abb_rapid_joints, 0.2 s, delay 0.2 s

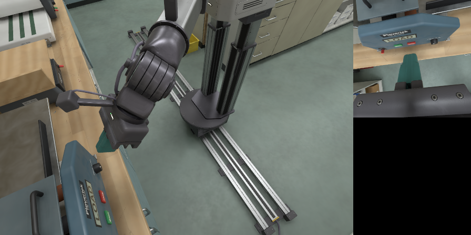R joints -47 194 176 -33 -63 55, 699 562 1183, 67 0 -74, 1 -100 0, 0. Torso joints 849. Camera 640 789 1537, -24 -51 -83, -88 47 -3
MoveAbsJ [-46.8,193.8,176.0,-33.1,-62.5,54.8], vmax, fine, tool0;
g_MoveTo 0.0;
Set_torso [849.1];

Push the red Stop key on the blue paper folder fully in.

MoveAbsJ [-46.8,193.6,175.8,-33.1,-62.4,54.8], vmax, fine, tool0;
Set_torso [836.0];
